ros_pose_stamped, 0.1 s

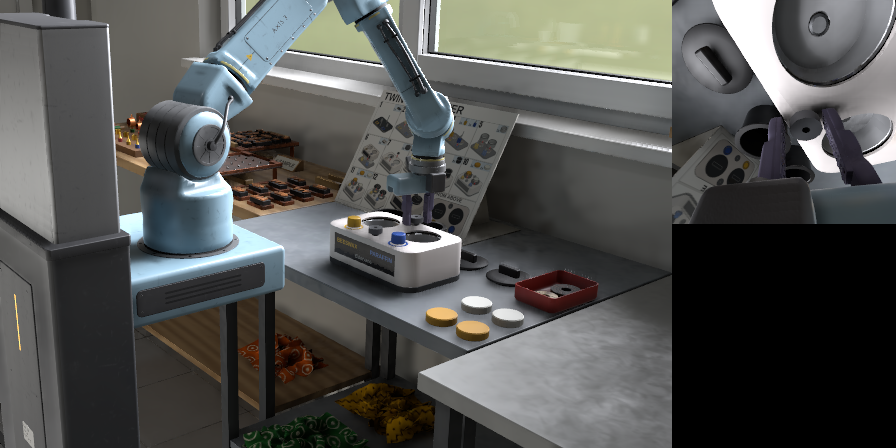R 527 -87 95, 1 0 -100, -97 23 0, 34. Base. Camera -598 -1191 556, 61 74 -29, 78 -63 2
pose: {position: {x: 0.5266, y: -0.0868, z: 0.0951}, orientation: {x: -0.620, y: 0.785, z: 0.000, w: 0.004}}
gripper: {position: 0.0341}
base: {forward: 0.0000, left: 0.0000, turn_left: 0.000}

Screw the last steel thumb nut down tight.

pose: {position: {x: 0.5269, y: -0.0790, z: 0.0961}, orientation: {x: -0.802, y: 0.598, z: 0.001, w: 0.004}}
base: {forward: 0.0000, left: 0.0001, turn_left: 0.000}
